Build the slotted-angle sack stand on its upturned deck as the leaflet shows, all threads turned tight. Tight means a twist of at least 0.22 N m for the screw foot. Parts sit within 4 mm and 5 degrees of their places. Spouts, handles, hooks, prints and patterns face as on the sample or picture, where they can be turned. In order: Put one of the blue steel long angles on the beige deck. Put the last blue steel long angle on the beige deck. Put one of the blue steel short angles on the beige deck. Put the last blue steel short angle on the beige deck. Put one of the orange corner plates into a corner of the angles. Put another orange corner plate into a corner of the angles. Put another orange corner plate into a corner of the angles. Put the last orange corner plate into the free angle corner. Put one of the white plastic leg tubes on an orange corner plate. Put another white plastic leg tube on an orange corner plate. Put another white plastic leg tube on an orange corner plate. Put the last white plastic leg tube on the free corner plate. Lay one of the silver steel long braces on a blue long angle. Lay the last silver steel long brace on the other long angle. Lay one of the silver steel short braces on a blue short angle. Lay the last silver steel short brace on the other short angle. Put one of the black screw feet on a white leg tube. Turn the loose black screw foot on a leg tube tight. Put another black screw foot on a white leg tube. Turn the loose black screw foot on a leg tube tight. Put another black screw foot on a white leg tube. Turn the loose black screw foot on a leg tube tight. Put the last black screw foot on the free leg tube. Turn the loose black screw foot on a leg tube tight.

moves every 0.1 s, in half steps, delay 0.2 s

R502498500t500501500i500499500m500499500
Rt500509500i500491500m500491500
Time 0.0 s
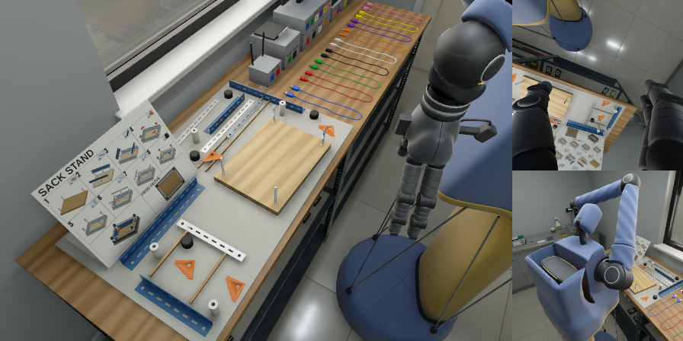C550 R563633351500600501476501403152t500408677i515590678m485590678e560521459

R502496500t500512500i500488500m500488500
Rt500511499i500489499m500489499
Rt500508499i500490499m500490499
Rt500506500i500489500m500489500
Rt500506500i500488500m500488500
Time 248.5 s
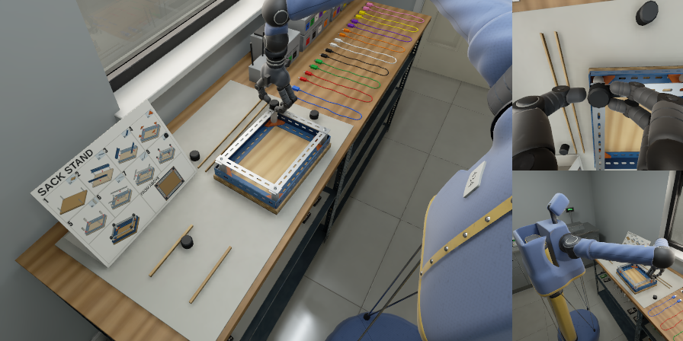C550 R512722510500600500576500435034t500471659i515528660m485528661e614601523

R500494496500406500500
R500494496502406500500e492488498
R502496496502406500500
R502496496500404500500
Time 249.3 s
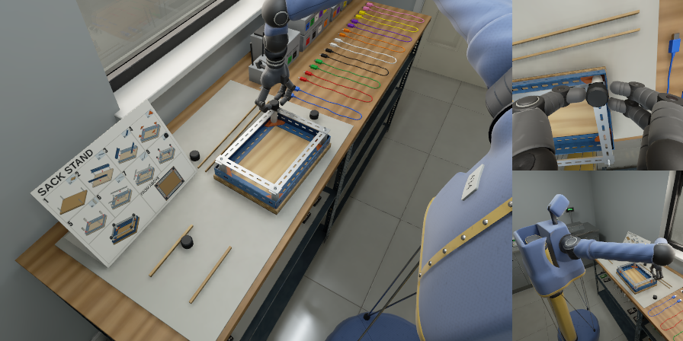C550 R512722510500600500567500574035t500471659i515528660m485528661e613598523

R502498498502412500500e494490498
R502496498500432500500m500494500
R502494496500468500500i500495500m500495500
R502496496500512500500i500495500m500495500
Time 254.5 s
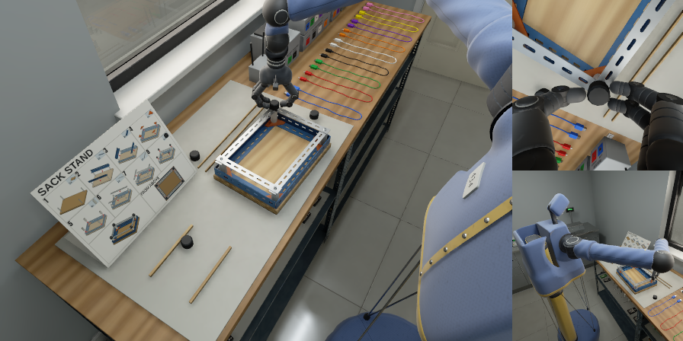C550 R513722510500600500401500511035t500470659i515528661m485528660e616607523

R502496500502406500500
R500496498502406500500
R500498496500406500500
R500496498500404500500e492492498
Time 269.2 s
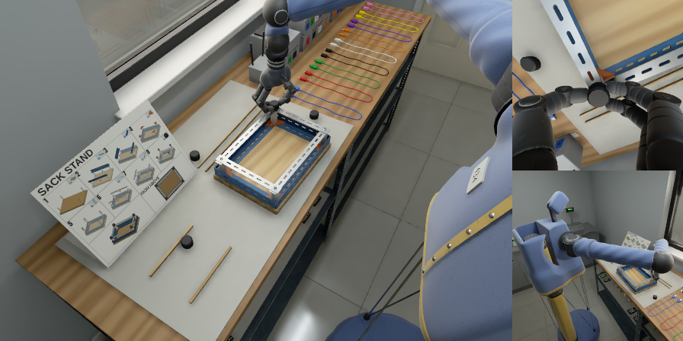C550 R512722510499600500409499458025t500475658i515522660m485523660e616608524

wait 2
Rt500514493i500485492m500486492
Rt500506497i500494497m500494497
Rt500499500i500501500m500501500
Rt500498500i500502500m500502500
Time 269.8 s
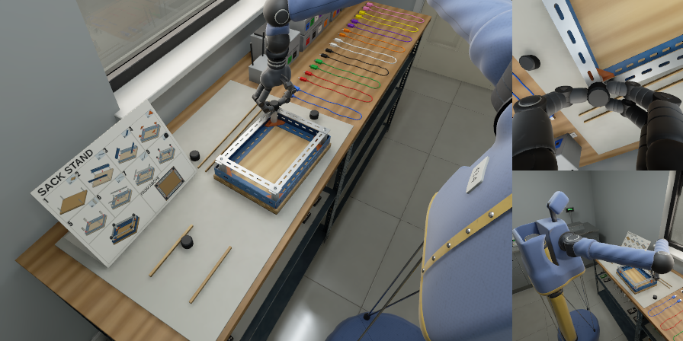C550 R512722510499600499411499455026t500475658i515523660m485523660e617608524

Rt500497500i500503500m500503500
Rt500496500i500504500m500504500
hold
Ri500503500
hold
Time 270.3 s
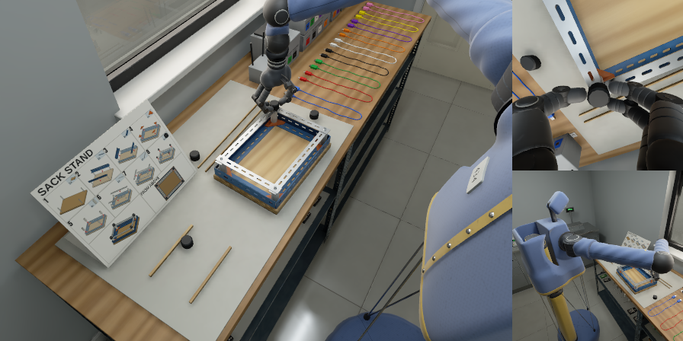C550 R513722510499600499411499455032t500472658i515526660m485526660e617608524

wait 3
Rt500499500i500502500m500502500
R500486498t500498500
R502470498e502486502
R506454498500494500500e506464500
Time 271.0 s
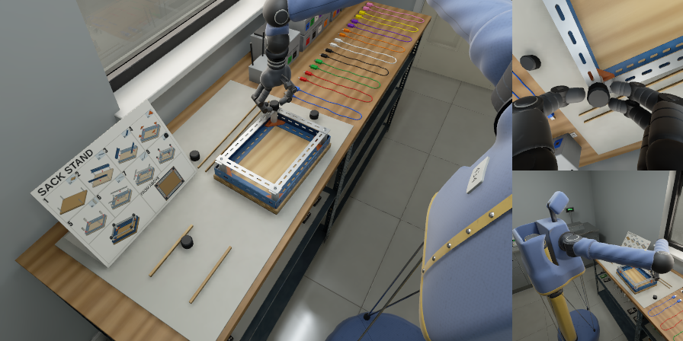C550 R513722510499600500411499455038t500469658i515529660m485529660e616608524

R512446499500486500500e510452501
R528456504500470500500e524466499
R543476511500454498500e536486500
R559502517498438498500e548508501
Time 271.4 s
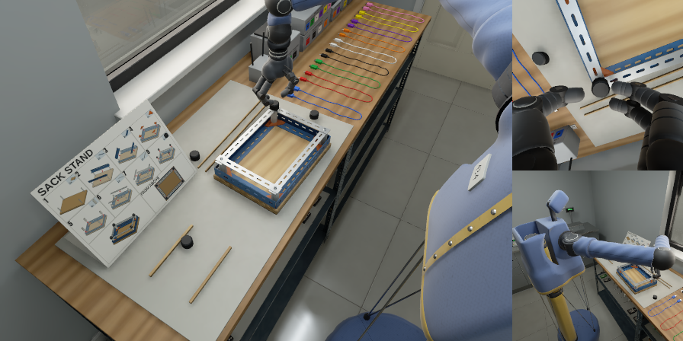C550 R514713510499600500415499448040t500468658i515530660m485530660e618601524

R565516520498426498500e554514501
R573530520498420498500e560514502
R573534520498420500500e560516498
R571532520498420500500e558514497
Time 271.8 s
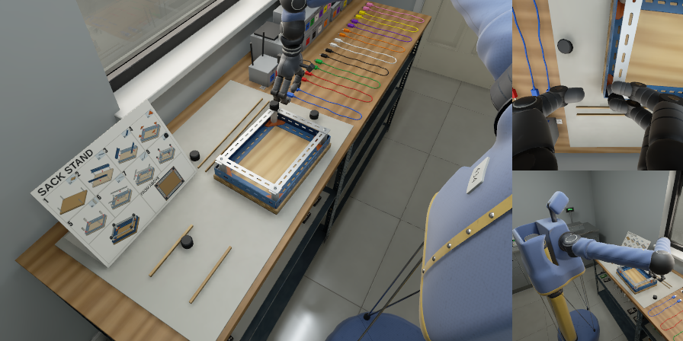C550 R525714514500600498443499418040t500468658i515530660m485530660e629600524

R571534518498420500500e556518495
R567528518498426500500
R559526515498434500500
R545522513498448500500
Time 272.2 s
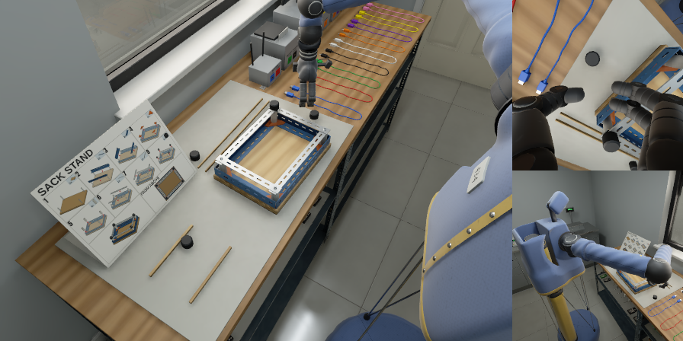C550 R543723519502600497508497400040t500468658i515530660m485530660e642603523

R536524508498460500500
R522522503500476500500
R510520501500490500500
R504512498
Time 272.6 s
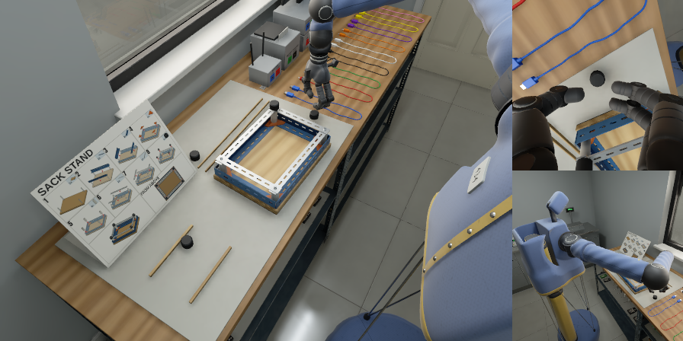C550 R551728522503600496541495409040t500468658i515530660m485530660e651606522

hold
hold
hold
R500512496
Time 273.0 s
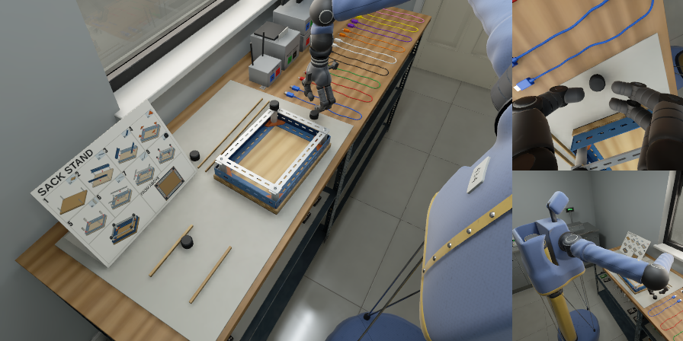C550 R553731523503600496545495411040t500468658i515530660m485530660e651607522

R500530496
R500546496
R500552498t500506501i500495500m500495500
R500542498
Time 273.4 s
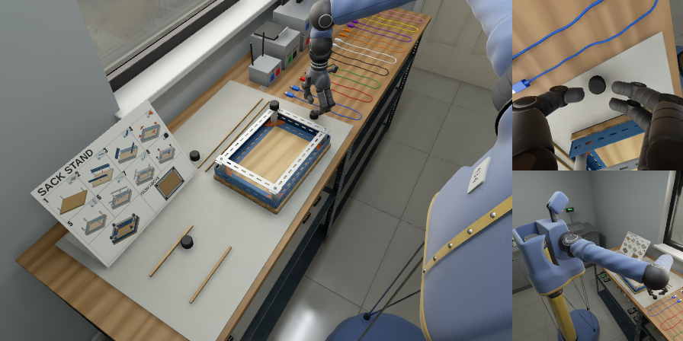C550 R552736522503600496545495411040t500468658i515530660m485530660e650607522

R502526496t500505500i500495500m500495500
R502510496t500503500i500494500m500495500
Rt500497500i500495500m500499500
Rt500500499i500498499m500498499
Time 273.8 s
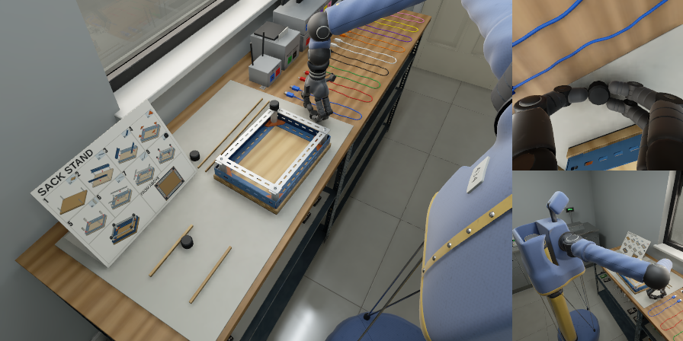C550 R552745522503600495545494411030t500473659i515525660m485525660e646609523

Rt500507496i500495497m500494497
Rt500511495i500494496m500492496
Rt500509496i500494497
R500496498t500510496i500491497m500491497
